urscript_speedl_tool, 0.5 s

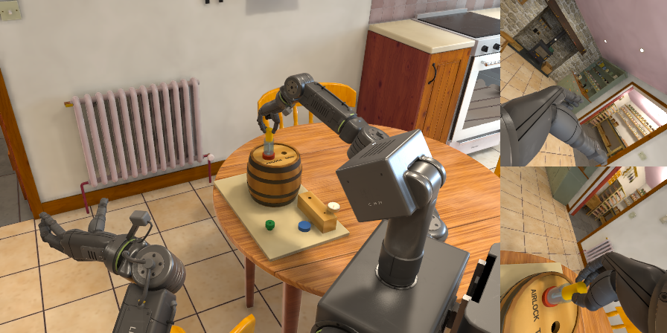R 64 669 1301, 5 99 14, -90 -1 43, 16, tips 13 23 104, 20 51 106, 5 53 106, -8 35 47, -18 35 43. L -300 475 614, -43 -11 90, 90 -3 43, 81, tips 13 10 103, 18 -89 104, 3 -89 105, -11 -90 102, -24 -88 86. Base. Camera 949, 0 53 85, 100 0 0

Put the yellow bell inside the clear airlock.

speedl(in_tool([0.005, 0.000, 0.033, 0.00, 0.00, 0.00]), a=5) # right
rq_move(252) # right
set_thumb([0.000, 0.000, 0.000]) # right
set_index([0.000, 0.000, 0.000]) # right
set_middle([0.000, 0.000, 0.000]) # right
set_ring([0.000, 0.000, 0.000]) # right
set_little([0.000, 0.000, 0.000]) # right
speedl(in_tool([0.000, 0.000, 0.000, 0.00, 0.00, 0.00]), a=5) # left
rq_move(0) # left
set_thumb([0.000, 0.000, 0.000]) # left
set_index([0.000, 0.000, 0.000]) # left
set_middle([0.000, 0.000, 0.000]) # left
set_ring([0.000, 0.000, 0.000]) # left
set_little([0.000, 0.000, 0.000]) # left
set_base([0.000, 0.000, 0.000])
